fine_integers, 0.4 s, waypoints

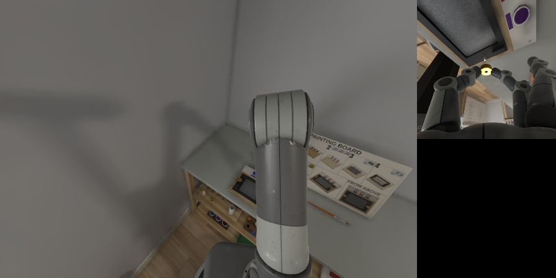R 427 -130 95, -28 -20 -94, 47 -88 4, 20, tips 0 -23 175, 30 94 176, 0 20 178, -30 95 176. Base. Camera 23 166 808, 73 9 -68, 12 -99 0
42738,-12963,9480,28887,7146,-4958,1965,0,-2316,17514,3034,9431,17633,0,1979,17755,-3034,9540,17596,0,0,0

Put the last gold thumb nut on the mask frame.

41885,-13151,7957,29085,6536,-5140,506,0,-1716,17314,3034,9331,17633,0,879,17355,-3034,9340,17696,0,0,-3
